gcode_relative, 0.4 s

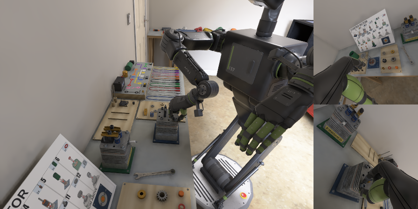R 407 -18 132, -15 -21 -97, 76 -65 2, 3, tips 16 34 124, 16 61 126, 7 44 65, -10 41 57, -22 41 52. L 405 345 339, 0 0 -100, -100 0 0, 96, tips 15 12 123, 21 -106 124, 4 -106 125, -13 -107 122, -28 -104 102. Base. Camera 780 530 652, -36 -74 -56, -90 43 2

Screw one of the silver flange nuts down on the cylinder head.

T1 G91 G1 X-0.5 Y-0.7 Z-0.3 A-0.1 B0.1 C42.1 S7.6
T1 M100 (thumb) -1.1 -1.5 -0.1
T1 M100 (index) -1.1 2.1 -1.0
T1 M100 (middle) 0.0 0.0 1.9
T1 M100 (ring) 0.2 -0.6 2.1
T1 M100 (little) 0.7 0.0 1.8
T2 G91 G1 X-0.3 Y0.3 Z0.0
